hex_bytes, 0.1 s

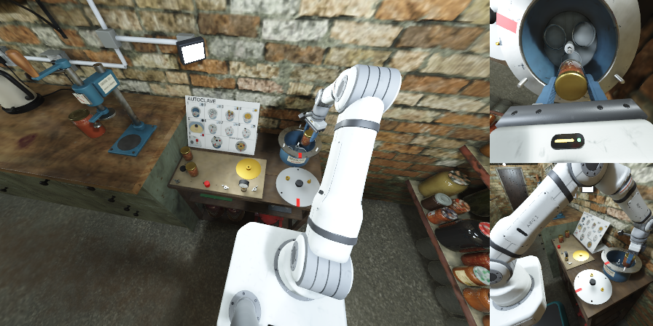R 344 632 630, 0 100 0, -34 0 94, 53. Camera 789, 0 82 58, 100 0 0

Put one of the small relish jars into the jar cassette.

7FA8028D48008008009B1
